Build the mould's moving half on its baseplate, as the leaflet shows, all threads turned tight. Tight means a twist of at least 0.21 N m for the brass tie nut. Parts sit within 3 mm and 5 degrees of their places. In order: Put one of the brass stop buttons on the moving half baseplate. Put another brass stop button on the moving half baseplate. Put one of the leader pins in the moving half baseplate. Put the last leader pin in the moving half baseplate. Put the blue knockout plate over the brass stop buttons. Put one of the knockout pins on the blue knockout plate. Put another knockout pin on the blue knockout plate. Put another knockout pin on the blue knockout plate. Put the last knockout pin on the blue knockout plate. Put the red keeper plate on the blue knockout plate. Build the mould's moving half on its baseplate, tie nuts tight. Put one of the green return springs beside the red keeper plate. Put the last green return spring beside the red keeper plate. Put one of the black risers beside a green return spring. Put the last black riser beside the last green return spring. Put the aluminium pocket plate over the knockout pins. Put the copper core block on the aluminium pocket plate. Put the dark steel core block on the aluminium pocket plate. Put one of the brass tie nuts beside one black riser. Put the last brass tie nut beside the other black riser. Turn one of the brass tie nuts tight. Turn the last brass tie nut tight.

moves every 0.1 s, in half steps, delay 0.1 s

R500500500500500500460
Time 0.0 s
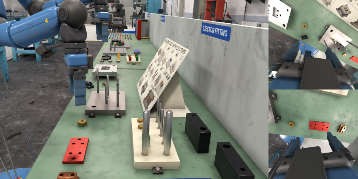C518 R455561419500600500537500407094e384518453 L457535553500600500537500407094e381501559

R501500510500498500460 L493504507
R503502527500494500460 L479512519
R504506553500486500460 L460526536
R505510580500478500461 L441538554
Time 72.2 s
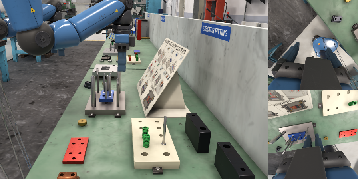C518 R486552470500600501504501400016e428518421 L397556569500600500560500420094e355520505

R565504384
R565504384
R567506383
R567510383
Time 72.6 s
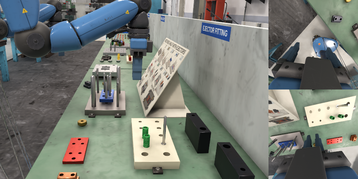C518 R500553445499600501504501400016e430519415 L397556569500600500560500420094e355520505

R564516386
R561524391
R551542410499502499500
R534570439
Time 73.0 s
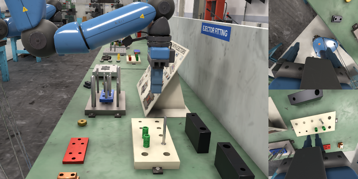C518 R513557421499600501504501400016e437517411 L397556569500600500560500420094e355520505

R519586467
R506584486
R502566496
R500544500
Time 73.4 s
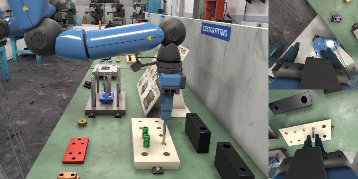C518 R518573412499600500503500400016e439517409 L397556569500600500560500420094e355520505

R500526500
hold
hold
hold
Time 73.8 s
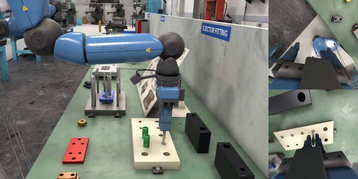C518 R518580412500600500503500400016e439517409 L397556569500600500560500420094e355520505

R499500501500500500483
hold
hold
hold
hold
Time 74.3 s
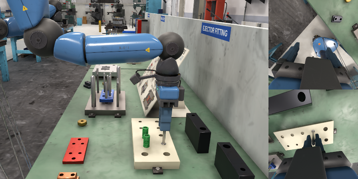C518 R518580412500600500503500400016e438517409 L397556569500600500560500420094e355520505

hold
R500490500
R500474500
R500450500
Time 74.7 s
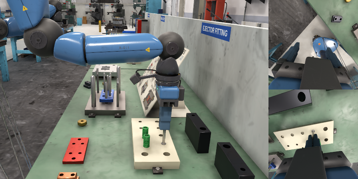C518 R518579412500600500503500400007e438517409 L397556569500600500560500420094e355520505

R499426501
R484416509
R461418522
R436436542
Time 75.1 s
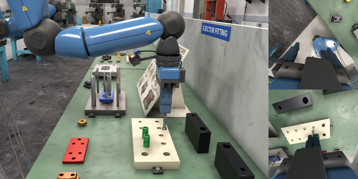C518 R517565413500600500503500400007e438517409 L397556569500600500560500420094e355520505

R414456559
R404476573
R405494580
R409502588
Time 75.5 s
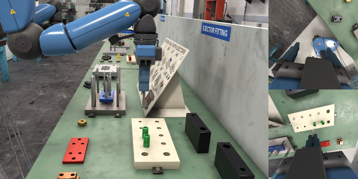C518 R500554425501600500503500400007e425520411 L397556569500600500560500420094e355520505

R415504594
R422504598501498501500
R430504604
R438502610
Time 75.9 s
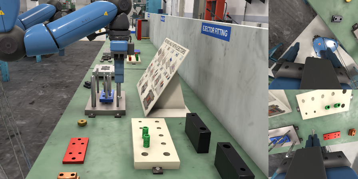C518 R482554444501600499504499400007e414520409 L397556569500600500560500420094e355520505

R445500615
R453496618
R461494621
R470492619
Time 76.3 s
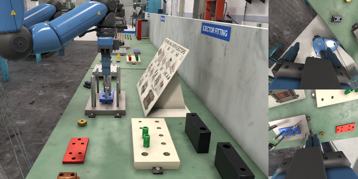C518 R470554469501600499504499400007e418520414 L397556569500600500560500420094e355520505

R477488612
R484500593
R490524566
R495552539
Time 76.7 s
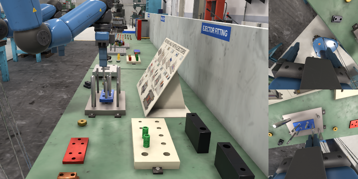C518 R465553492500600499504499400007e424518427 L397556569500600500560500420094e355520505

R499572514
R500570503
R500550500
R500528500
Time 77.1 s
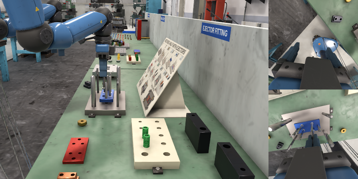C518 R464566497500600500504500400007e425517429 L397556569500600500560500420094e355520505

hold
R499502499
hold
hold
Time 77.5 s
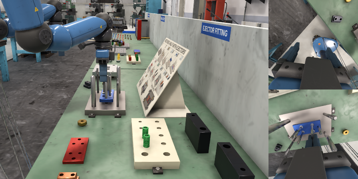C518 R464570497500600500504500400007e424517428 L397556569500600500560500420094e355520505

R500508500
R499516499
R499520499
R499518499
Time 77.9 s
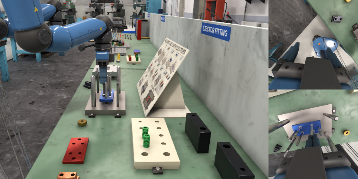C518 R464572497500600500504500400007e424518428 L397556569500600500560500420094e355520505

R500510500
hold
hold
R500502500500500500510
hold
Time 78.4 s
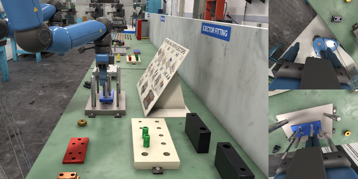C518 R464574497500600500504500400007e424518428 L397556569500600500560500420094e355520505

hold
hold
hold
hold
R500490500
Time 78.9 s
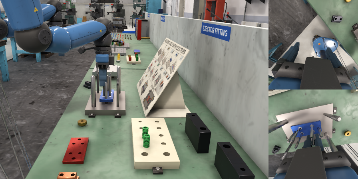C518 R464574497500600500504500400017e424518428 L397556569500600500560500420094e355520505

R500472500
R499450501500506500500
R499430501500518500500
R497432503500538500500
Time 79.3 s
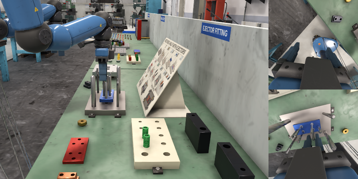C518 R464566497500600500501500400017e424517428 L397556569500600500560500420094e355520505

R494452505500560500500
R494474508499574501500
R494490508499578501500
R494498508500578500500
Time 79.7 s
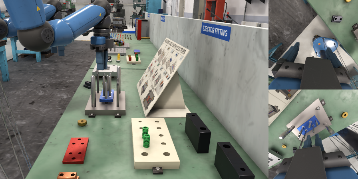C518 R463557498500600500455500410017e425517430 L397556569500600500560500420094e355520505

R494500505500578500500
R494500505500570500500
R496500504500552500500
R497498503500532500500
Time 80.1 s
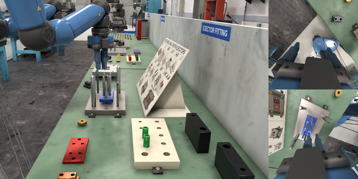C518 R462557500500600500416500446017e425517431 L397556569500600500560500420094e355520505

hold
R500500500
hold
hold
B498498497
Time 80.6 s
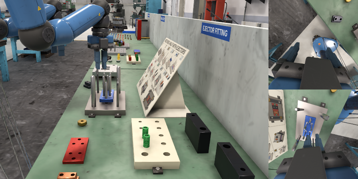C518 R461557500500600500411500455017e425517431 L397556569500600500560500420094e355520505

B492494489
B484487477
B475481465
B468476455
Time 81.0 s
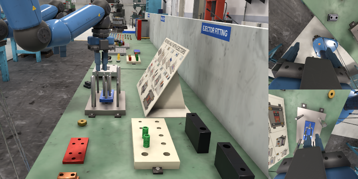C518 R463558491500600499409499459017e424517425 L402557563500600499556499417094e356520501

B462472448
B459470444
B457469442
B458470442
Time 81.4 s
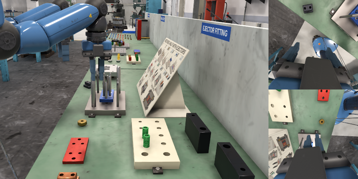C518 R463557452500600500403500474017e415517397 L414555533500600500542500409094e359520483

B461472445
B466476451
B472480460
B479484470
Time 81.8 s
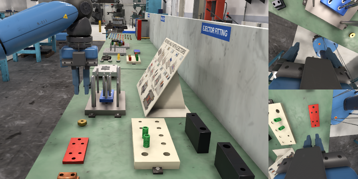C518 R457557417500600500401500490017e400517369 L422555505500600500527500404094e360520463

B487490481
hold
hold
hold
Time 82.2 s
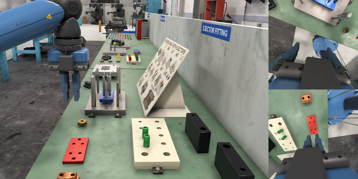C518 R454557407500600500400500495017e393517359 L423555496500600501523500403094e359520455

hold
hold
hold
hold
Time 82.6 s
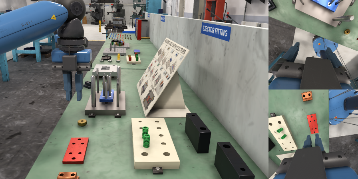C518 R455557408500600500400500494017e394517360 L424556498500600500523500403094e359520456

hold
hold
hold
R501522501500500500540
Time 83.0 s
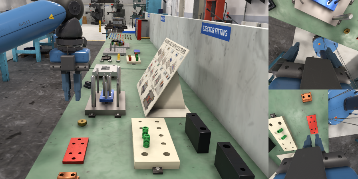C518 R455557408500600500400500494017e394517360 L424556497500600500523500403094e359520455

R500546500500500500540
R497578500500498500540
R499602501500498500540
R500608503500500500540
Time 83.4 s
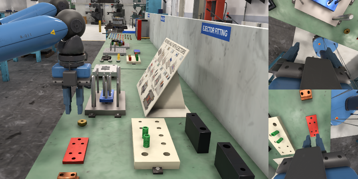C518 R455570408499600500400499494028e393517359 L424556497500600500523500403094e359520456

R503596503501500499539
R501568501
R499542501
R499520501
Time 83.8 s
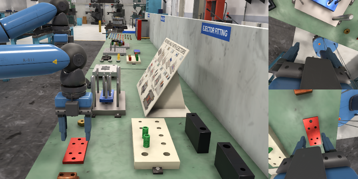C518 R455589409499600500400499494057e393517360 L424556497500600500523500403094e359520456

hold
hold
hold
hold
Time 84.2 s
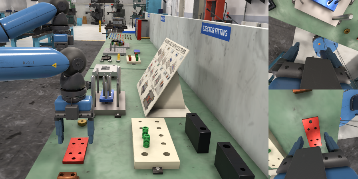C518 R455590409500600500400500494074e393517360 L424556497500600500523500403094e359520456

hold
R500516500
R500530500
R500532500
R501524501
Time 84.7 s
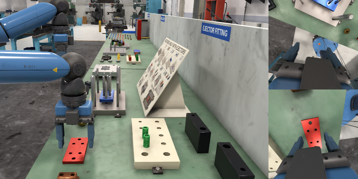C518 R455595409500600500400500494074e394516360 L424556497500600500523500403094e359520456

R501512501
hold
R499500499
hold
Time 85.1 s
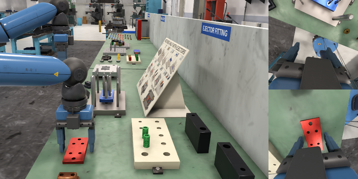C518 R455597409500600500400500494074e395516361 L424556497500600500523500403094e359520456

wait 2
R500500500500500500460
R500500500500500500460
R500498500500500500460
R500498500
R500500500500500500460
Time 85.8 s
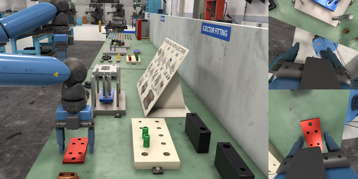C518 R455597409500600500400500494070e395516361 L424556497500600500523500403094e359520456

R500500500500500500460
R500500500500500500490
R500500500500500500490
R499492501500500500490
R497478503500502500500
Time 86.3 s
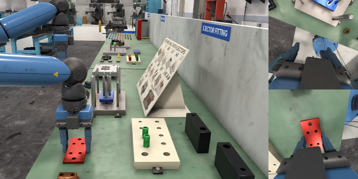C518 R455597409500600500400500494055e395516361 L424556497500600500523500403094e359520456

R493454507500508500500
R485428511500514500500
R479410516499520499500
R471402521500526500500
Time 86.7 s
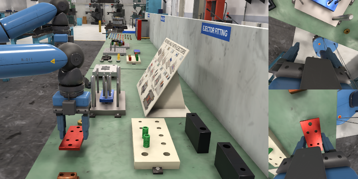C518 R453585410500600500400500501055e392517360 L424556497500600500523500403094e359520456

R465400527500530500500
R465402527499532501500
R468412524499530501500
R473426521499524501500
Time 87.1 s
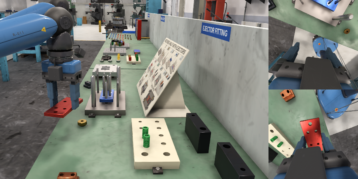C518 R445564416501600500403501524055e389517360 L424556497500600500523500403094e359520456

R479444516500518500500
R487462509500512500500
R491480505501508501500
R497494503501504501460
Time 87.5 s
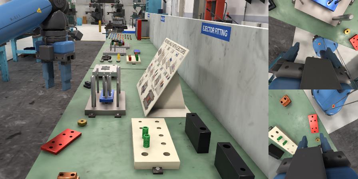C518 R441553419501600500406501535045e390517362 L424556497500600500523500403094e359520456

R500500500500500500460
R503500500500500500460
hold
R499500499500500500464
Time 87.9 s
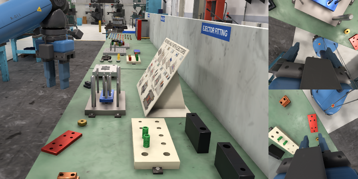C518 R442553419500600500407500537028e390517362 L424556497500600500523500403094e359520456

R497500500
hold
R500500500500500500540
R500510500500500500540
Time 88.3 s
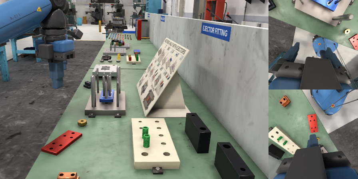C518 R441553419500600500407500536000e390517362 L424556497500600500523500403094e359520456

R500526500500500500540
R500550500500500500540
R500576500500502500540
R500594500500502500540
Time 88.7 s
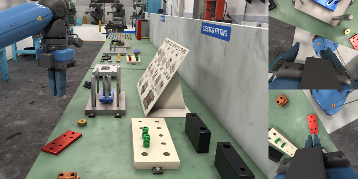C518 R441561419500600500407500537016e389517361 L424556497500600500523500403094e359520456

R500602500500502500540
R500598500501502499536
R501584501501502499500
R499560501
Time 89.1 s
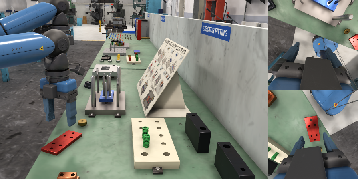C518 R441583419500600500408500538073e388518360 L424556497500600500523500403094e359520456

R499538501
R500520500
R500506500
R500500500
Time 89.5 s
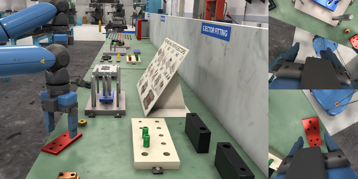C518 R441590419500600500408500538074e389517361 L424556497500600500523500403094e359520456

hold
hold
R500510500500502500500
R500526500
R501532499
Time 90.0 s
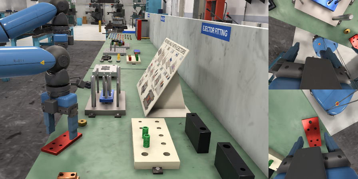C518 R441592419500600500408500539074e389517361 L424556497500600500523500403094e359520456

R503528500
R501518501
hold
hold
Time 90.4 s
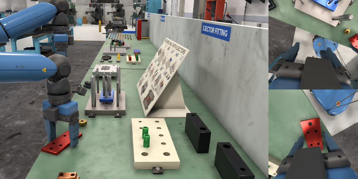C518 R442597420500600500408500539074e390517363 L424556497500600500523500403094e359520456

R499498499500500500460
R499500499500500500460
R500500500500500500460
hold
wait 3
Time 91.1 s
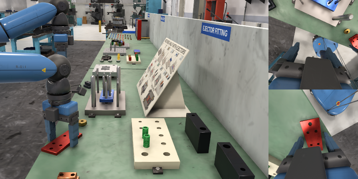C518 R442597420500600500408500539074e390517363 L424556497500600500523500403094e359520456

R500500500500500500460
R500500500500500500490
R500486500500500500490
R500468500500500500490
